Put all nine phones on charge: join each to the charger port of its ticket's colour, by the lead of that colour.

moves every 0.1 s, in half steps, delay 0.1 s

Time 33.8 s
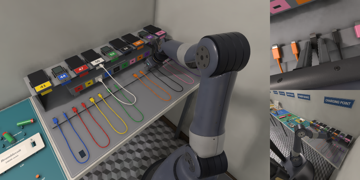C546 R513646426468586540578500563015e549555329

hold
R500484497
R495470493
R478470486
R462480481
R440486471
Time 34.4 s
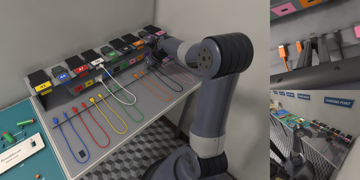C546 R512642425468586540578500563015e549554326

R426490464498500501500
R417490463
R416488461
R422488462
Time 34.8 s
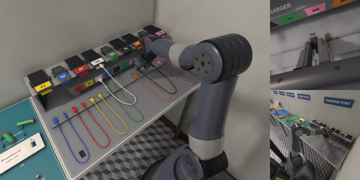C546 R495639417468586539578500563015e545554323

R429490469
R439494477
R450496484
R466500497
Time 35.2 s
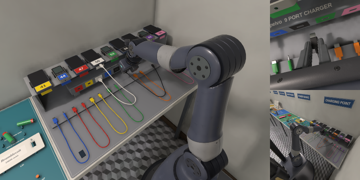C546 R479637410468586539578500563015e541554321

R479502508
R490502510
hold
hold
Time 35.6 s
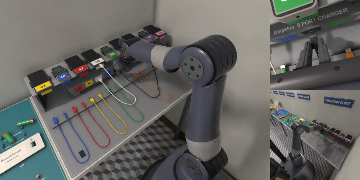C546 R474638411468586539578500563015e538555323

hold
hold
hold
R503498500
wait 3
R500500500
R497500502
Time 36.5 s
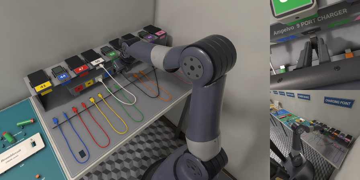C546 R474638411468586539578500563015e539555323

R496500505
R495500506
R494500509
R493498510
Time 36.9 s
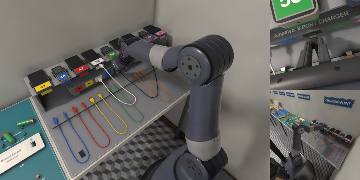C546 R473638412468586539578500563015e538555325

R494498509
hold
hold
R490500514
R487502519
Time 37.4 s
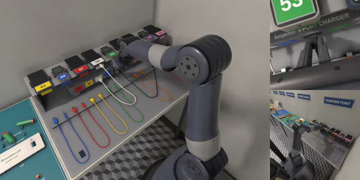C546 R472638413469587538578500563015e537556326

hold
hold
R498500504
R504498495
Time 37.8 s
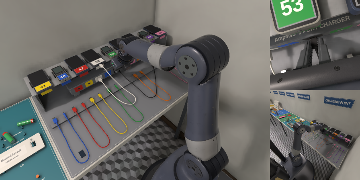C546 R472638414469587538578500563015e536556327

hold
R504498495
hold
hold
R504498495499498498510
